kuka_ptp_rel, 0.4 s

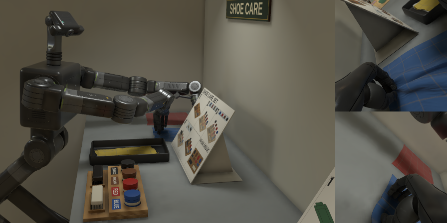R joints 81 -14 -84 53 100 -60 -46, 443 246 16, -1 3 -100, -25 97 3, 42, tips 15 17 124, 21 74 125, 4 76 125, -13 73 122, -27 75 109. L joints 78 29 -62 41 101 -77 -72, 639 239 16, 1 -2 -100, -25 97 -2, 0, tips 15 -41 124, 21 -56 125, 4 -56 125, -13 -51 122, -27 -53 109. Torso joints 236. Base. Camera 634 -1601 602, -7 96 -25, 100 8 0

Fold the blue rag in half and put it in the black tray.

R: PTP_REL {A1 0.00, A2 0.06, A3 0.00, A4 0.10, A5 -0.02, A6 0.02, A7 0.04}
R: GRIP(19.0)
R: SET_thumb({thumb_x 0.7, thumb_y 14.9, thumb_z -2.4})
R: SET_index({index_x 0.0, index_y -8.0, index_z -0.5})
R: SET_middle({middle_x -0.2, middle_y -4.6, middle_z -0.9})
R: SET_ring({ring_x 0.0, ring_y -5.2, ring_z 0.0})
R: SET_little({little_x -0.4, little_y -5.7, little_z 0.0})
L: PTP_REL {A1 -0.01, A2 0.02, A3 -0.01, A4 0.10, A5 -0.01, A6 0.02, A7 0.07}
L: GRIP(0.3)
L: SET_thumb({thumb_x -0.2, thumb_y -1.2, thumb_z 0.1})
